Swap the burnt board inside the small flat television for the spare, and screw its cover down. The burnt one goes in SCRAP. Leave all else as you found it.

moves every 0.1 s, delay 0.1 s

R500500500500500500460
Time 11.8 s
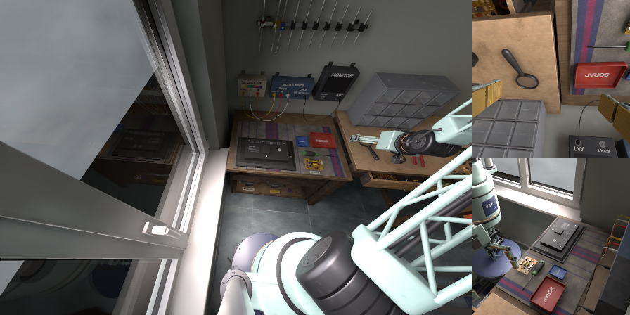C557 R682669383519577560405500530176e649488317

R495501501500494499460
R488501502500484497460
R481502504499474495460
R477502505499468494460
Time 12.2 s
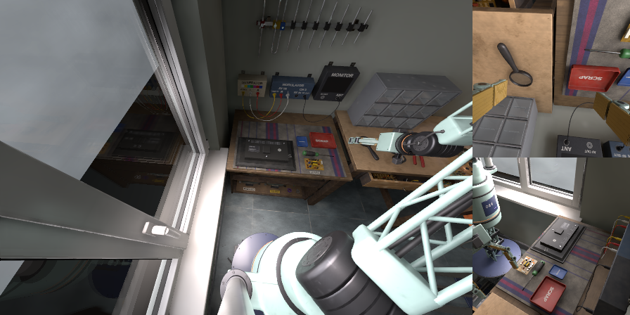C557 R677670384510577563401505510147e651489316

R475503505500465494460
R475503505500463493460
R475503505500462492460
R474503505500461491460
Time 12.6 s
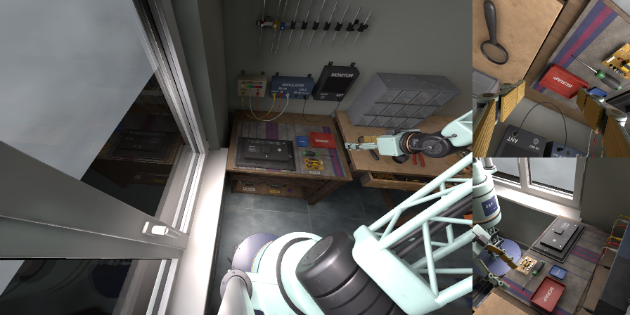C557 R667671386486578560411516458090e653491315

R475503504499461491460
R475503505499460490467
R475502505499459489500
R476502504498459489500
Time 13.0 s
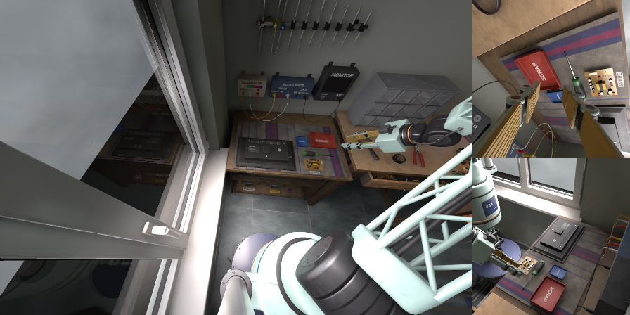C557 R656672388467583545453527416042e650492321

R477502504498460488500
R478503505497460488500
R478503505497460488500
R479503505496460488500
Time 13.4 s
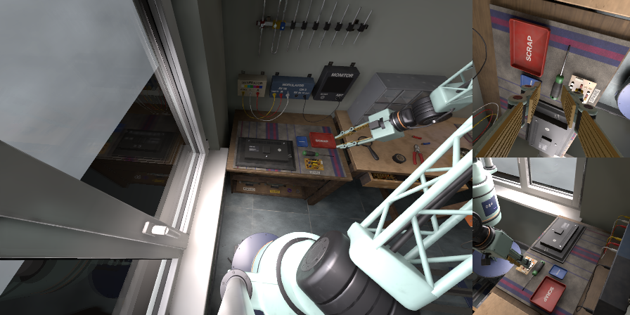C557 R647673389463590521513527405042e641492331

R478502504495460488500
R478502504495460488500
R479503504494460488500
R480503504494460488500
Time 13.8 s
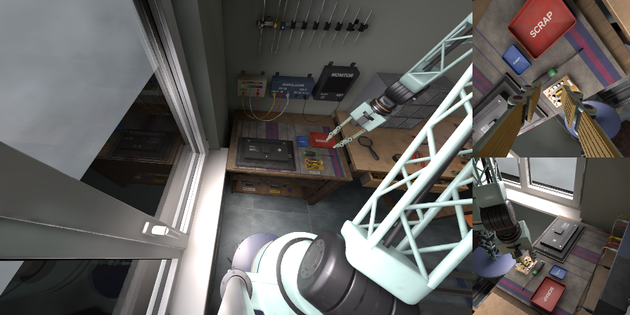C557 R638674391474596495569515429042e625492344

R480503505493460488500
R479503504492460489500
R480504504492460489500
R480505504491460489500
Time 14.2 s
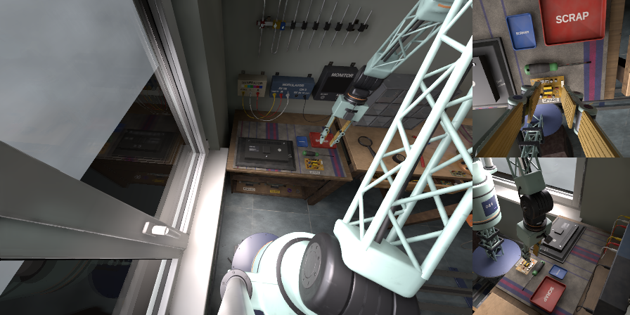C557 R630676393498597477598497480042e606493355

R480506503491460489500
R481508504490460490500
R482508503489461490500
R482510503489461490500
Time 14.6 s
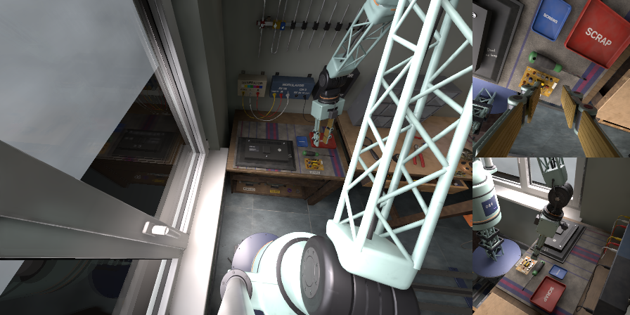C557 R622679394527592471591485539042e586497365

R482511503489460491500
R483511503488460492500
R483512503488460492500
R483513503488462493500
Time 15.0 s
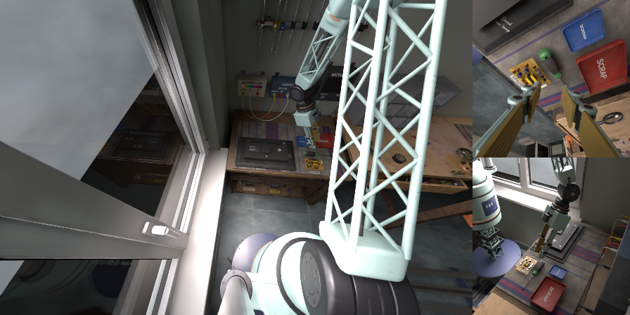C557 R616683396550584478557487581042e572501371

R485513502488465494500
R489511502490472495500
R492507502494480497500
R496503501497490499500
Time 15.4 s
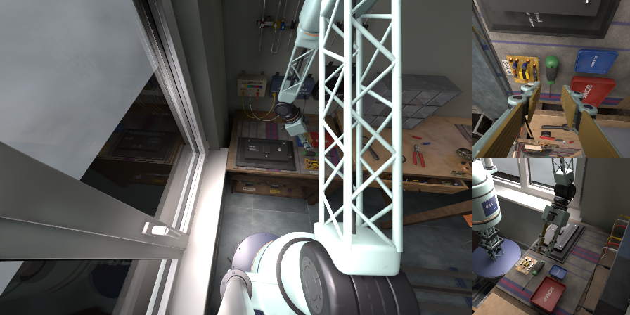C557 R610687397563577493513499599042e557507376

hold
hold
R500500499
R501503499500500500497
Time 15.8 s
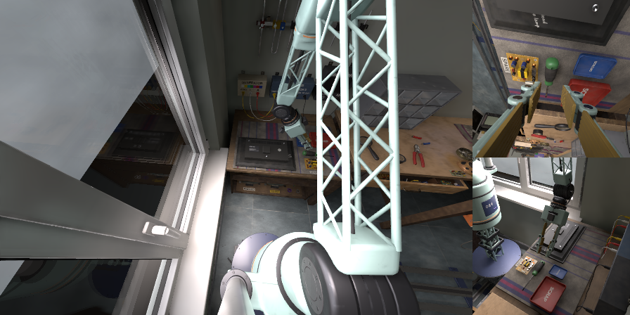C557 R610688397564577495508500600042e555508377

R507513498
R512522497
R513526497
R510523498
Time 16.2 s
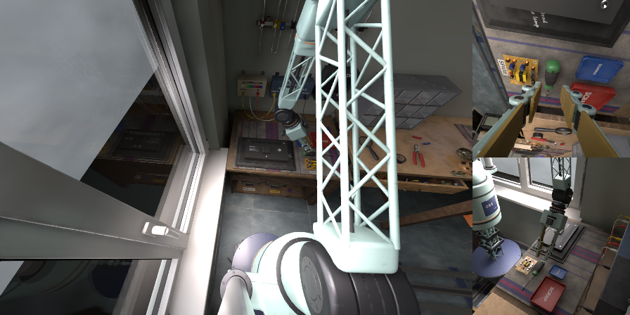C557 R614696396564576494508501600039e559515381

R506520499501499500500
R504518499
R502516499
R502515500
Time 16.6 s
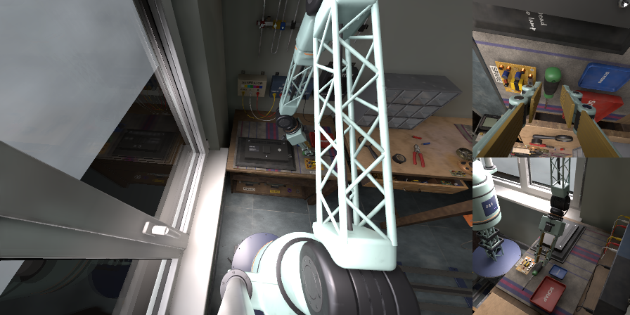C557 R616704396564576495507500600039e561522385

R501509500
hold
hold
hold
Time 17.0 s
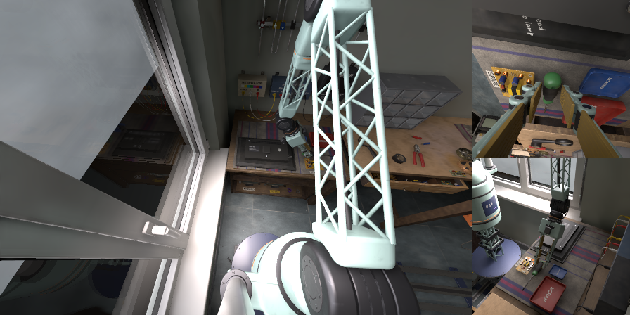C557 R616706396564576496507500600039e561524386

R500502500
R500503500
R500503500
hold
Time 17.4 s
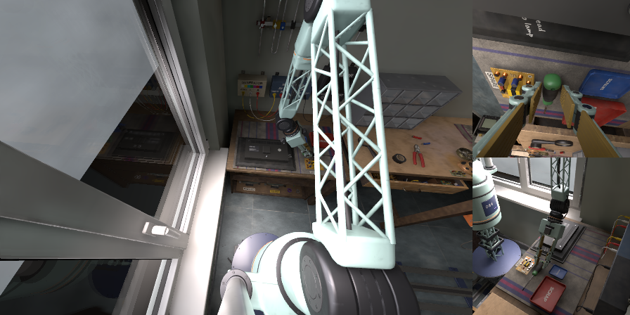C557 R616707396564576496507500600039e561525386

hold
R500502500
R500503500
hold
hold
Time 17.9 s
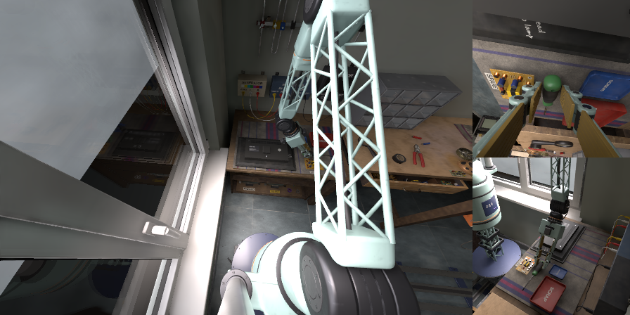C557 R616708396564577496507500600039e561526387

hold
R500502500
R500503500
R500503500
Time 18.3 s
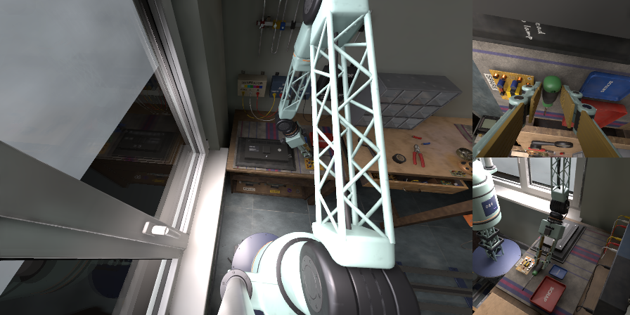C557 R616709396564577496507500600039e561527387

hold
hold
R502500500500501500500
R505500499500502500500
R504502499500502500500
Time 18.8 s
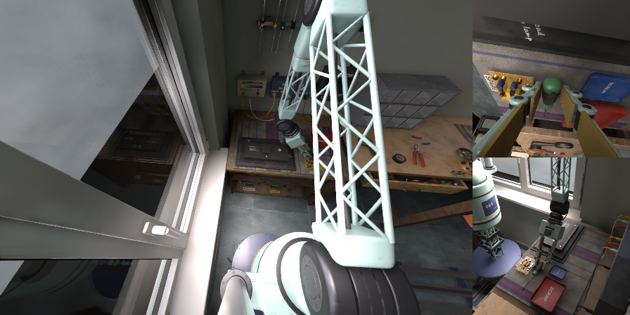C557 R617709396564576495508500600039e562527387

R502504499
hold
R500504500
hold
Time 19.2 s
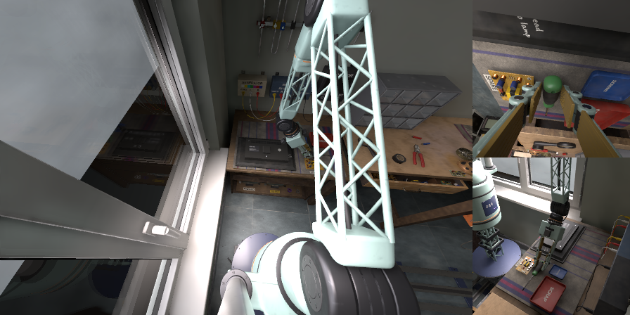C557 R617709396565576494509500600039e562528388

hold
R501502500
R501500500500500501490
R500499500500500501490
R500499500500500500461
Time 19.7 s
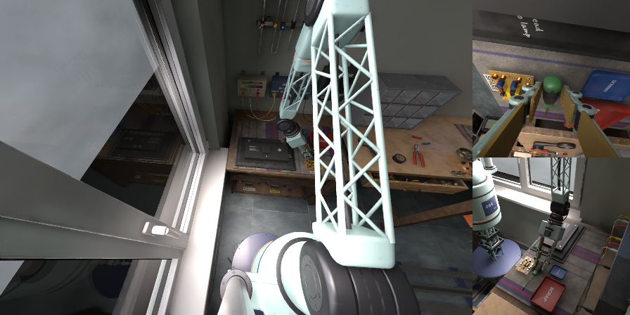C557 R617709396564577494509500600033e563527387

R500500500
hold
hold
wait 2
R499488502502501501500
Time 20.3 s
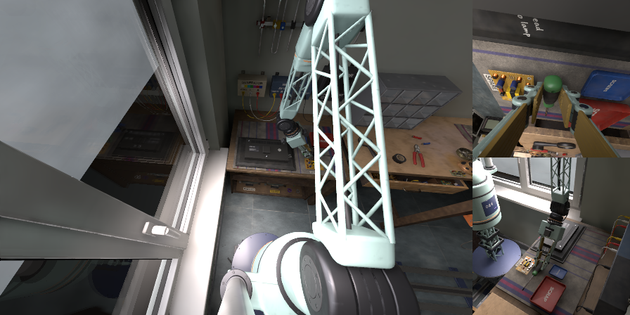C557 R617709396564577494509500600032e563527387

R497476507504504503500
R491468517508509508500
R487466528513514513500
R486463533517517516500
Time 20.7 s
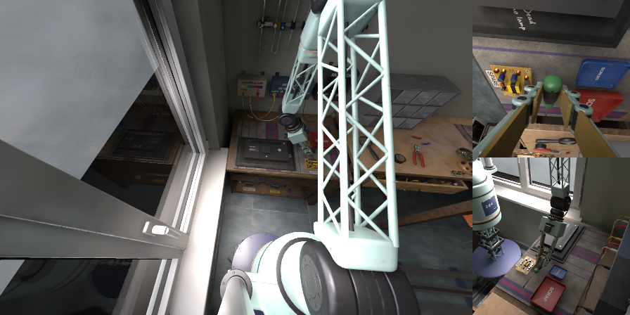C557 R615699400558581496518492598032e565512379

R486460534520519519500
R488459533521520520500
R490456532522520521500
R492455530523521522500
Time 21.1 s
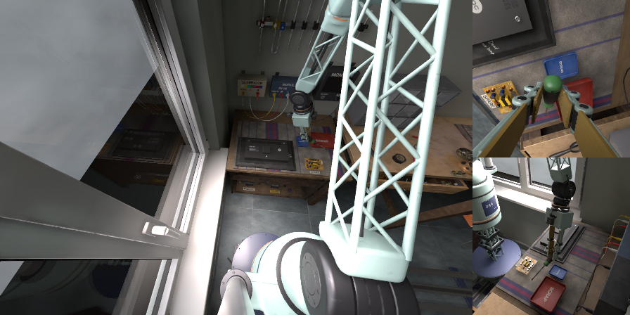C557 R609682414536593507550475583032e574491363

R493455526523522523500
R494462520521520521500
R496472516518517518500
R496481512514514514500
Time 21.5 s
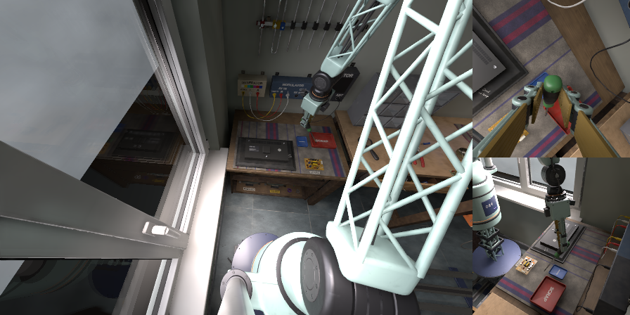C557 R606665425513595529579472554032e583478349

R495486508513513512500
R491488509515517514500
R487492512519521517500
R478501511519522517500
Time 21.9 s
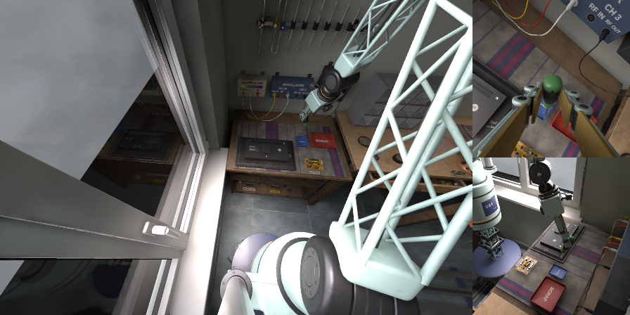C557 R603659429503588546594481528032e587476345

R473511512518521514500
R468519511516519511500
R465524511513516507500
R468525509510511503500
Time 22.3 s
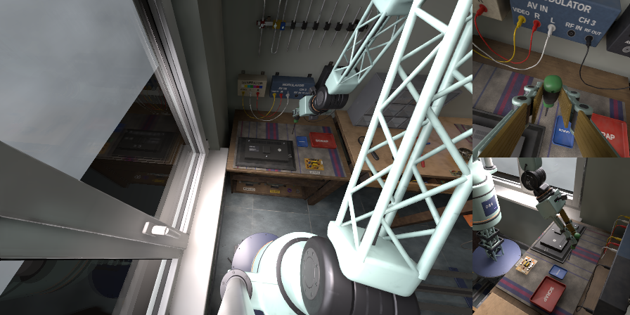C557 R591664434505575566600497496032e580487358

R477522506507507501500
R487516502504504501500
R493514501
R498510500
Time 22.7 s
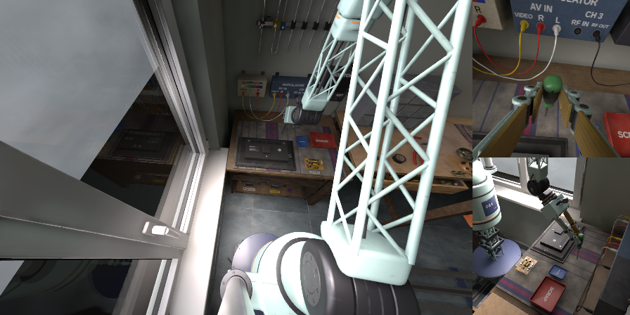C557 R583672436510569572599500486032e573497368

R499507499
hold
hold
R499505501495500502500
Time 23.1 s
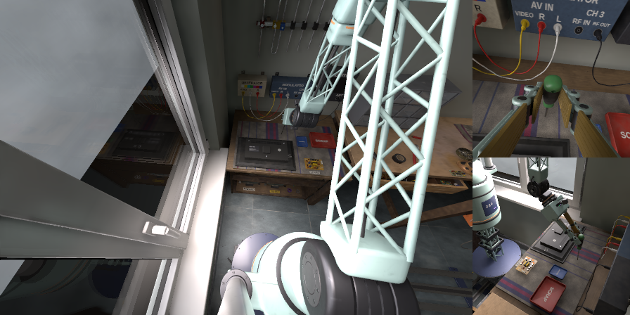C557 R582673436511568573599499486032e572498369

R500503501491500502500
R499502500488500502500
R500503500489500502500
R500503500489500502500
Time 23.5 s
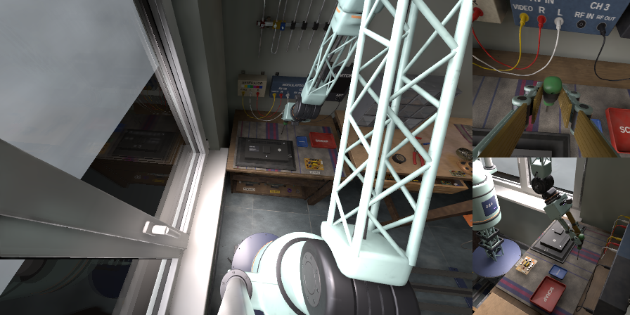C557 R582672437509578562599500486032e572490362

R500503500487499502500
R500503501485499502500
R501504501484500502500
R501504501484500502500
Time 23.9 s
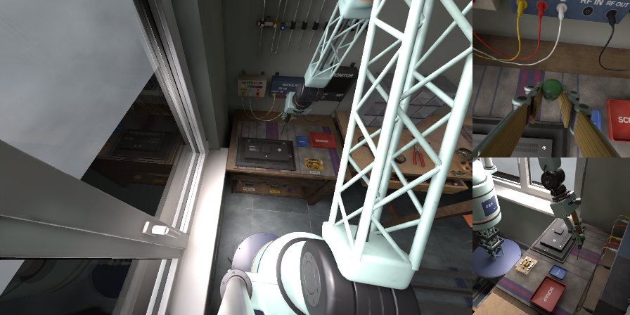C557 R582672438505590543599501486032e572486359

R500504500484500502500
R500504500484499502500
R501504500485500502500
R501505500486500502500
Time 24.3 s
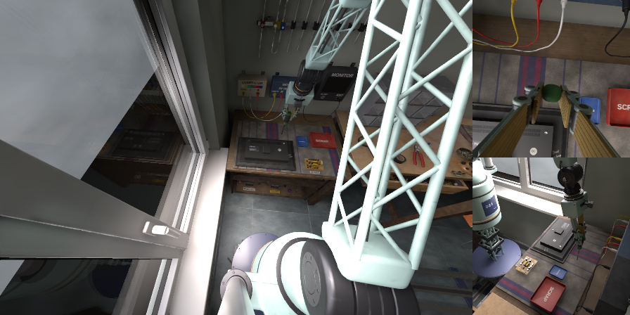C557 R582672439503598520599500486031e572489362

R501505500487500502500
R501505501489499502500
R501505500490499501500
R501505500494500500500
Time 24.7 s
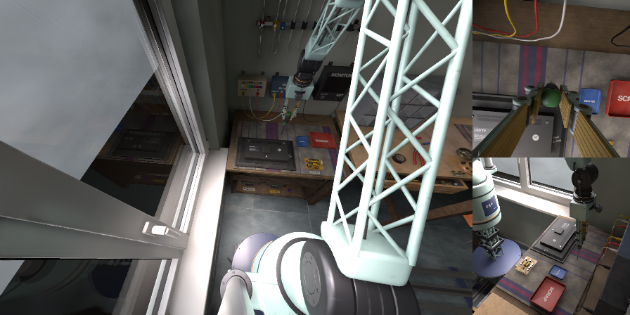C557 R583672440500600504599501486031e573494366

hold
R500504498499500500500
hold
R501504498
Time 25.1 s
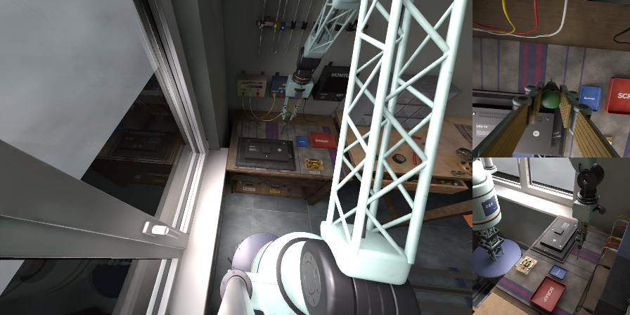C557 R583672440500600501599500486030e572495367

R501502498
R501491498
R500477498
R501462498499502500500
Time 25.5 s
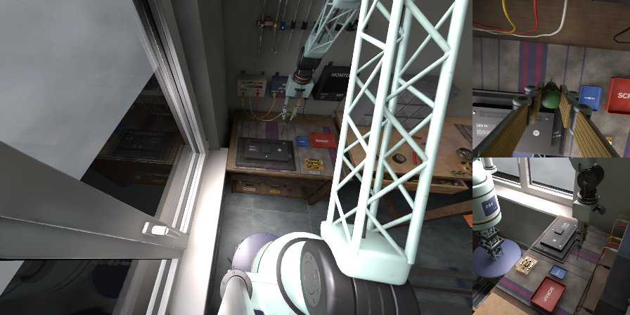C557 R583670439500600500599500486030e572493364

R501459498499507500500
R501471496499520500500
R500484493499532500500
R500492490499539500500
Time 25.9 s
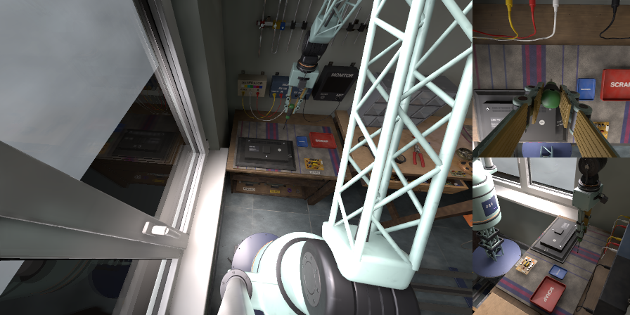C557 R583656438500600500594500466030e571485358

R501492489500540500500
R501492487500540500500
R500493485499540500500
R499495482499540500500
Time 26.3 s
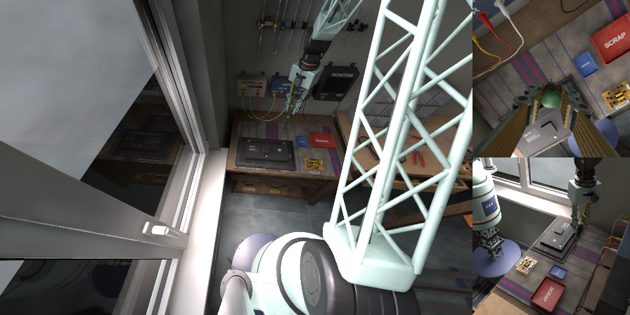C557 R583652433500600501558500419030e571480353

R499496479499540500500
R498498475499540500500
R498498473499540501500
R497500474499540500500
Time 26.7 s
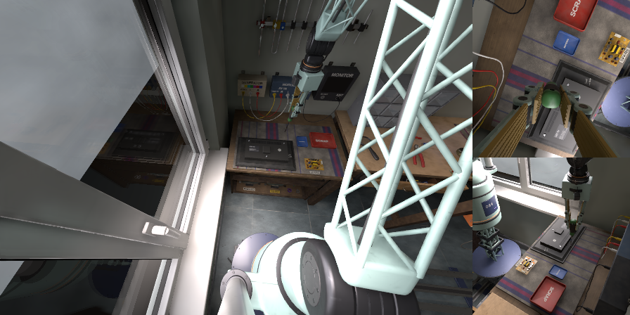C557 R582651424500600501501500400030e571475348

R498502476499540500500
R497503479499540500500
R498504481499540501500
R498505485499540501500
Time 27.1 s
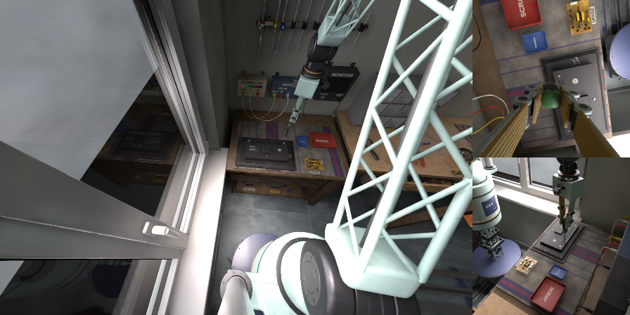C557 R581652414500600501444501417030e571472344

R498506488499540500500
R498506489499539500500
R498506491499537500500
R499505492499530500500
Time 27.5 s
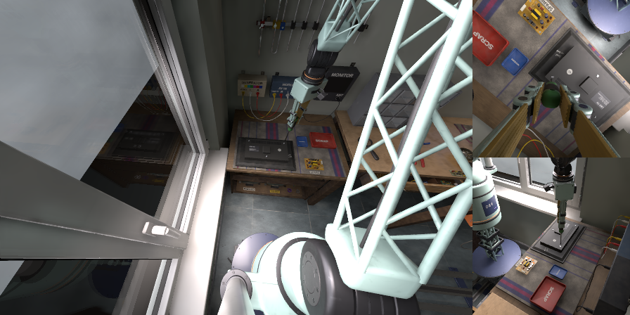C557 R581655408500600500407500462030e571472344

R499504495500521500500
R499501498500511500500
hold
R500500500
